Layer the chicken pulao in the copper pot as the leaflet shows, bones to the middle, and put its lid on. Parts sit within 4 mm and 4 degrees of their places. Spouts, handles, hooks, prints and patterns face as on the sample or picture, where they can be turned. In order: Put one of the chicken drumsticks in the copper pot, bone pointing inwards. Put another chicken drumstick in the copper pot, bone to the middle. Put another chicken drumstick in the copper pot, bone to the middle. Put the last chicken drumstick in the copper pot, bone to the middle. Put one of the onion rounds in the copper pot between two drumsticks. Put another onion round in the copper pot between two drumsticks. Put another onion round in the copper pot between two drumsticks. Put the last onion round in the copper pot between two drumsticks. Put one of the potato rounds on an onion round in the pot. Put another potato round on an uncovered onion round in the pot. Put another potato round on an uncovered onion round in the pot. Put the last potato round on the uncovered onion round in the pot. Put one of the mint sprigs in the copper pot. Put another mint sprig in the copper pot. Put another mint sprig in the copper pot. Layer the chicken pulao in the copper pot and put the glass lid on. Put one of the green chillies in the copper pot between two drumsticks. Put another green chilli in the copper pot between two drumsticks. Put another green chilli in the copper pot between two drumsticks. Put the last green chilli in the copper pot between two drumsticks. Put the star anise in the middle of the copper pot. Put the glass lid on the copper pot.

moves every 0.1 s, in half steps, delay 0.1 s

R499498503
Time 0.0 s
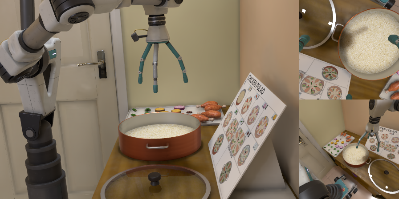C515 R506573562500600500520500598175t500404700i583548700m417548700e450499492

R491490509500496500500t500506500i495497500m505497500
R480478522500490500500t500512500i490494500m510494500
R463462541500474500500t500512500i490494500m510494500
R451446557500454500500t500511500i491495500m509495500
R444438563500440500500t500511500i490495500m510495500
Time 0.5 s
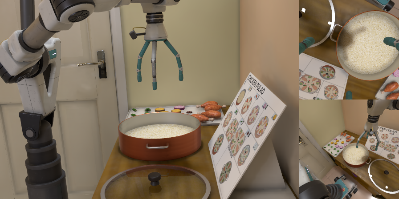C515 R502569566500600500510500599154t500417700i572541700m428541700e450497494

R440436565500434500500t500506500i496498500m504498500
R446444560498442501500t500511501i485491502m515491502
R457452549500456500500t500502500i499499500m501499500
R469466535500474500500t500501499i499499499m501499499
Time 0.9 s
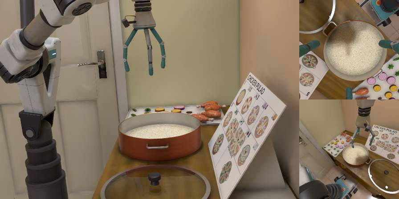C515 R493559576500600500474500597125t500430700i559534701m441534701e451493499

R479478523500488500500t500514500i485491500m515491500
R487488514t500500499i500500499m500500499
Rt500496500
hold
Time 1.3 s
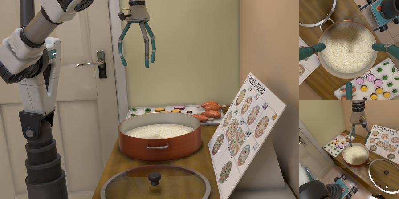C515 R490556580500600500466500594117t500433700i555532700m445532700e451491500

hold
R498498501
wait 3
R497496504
hold
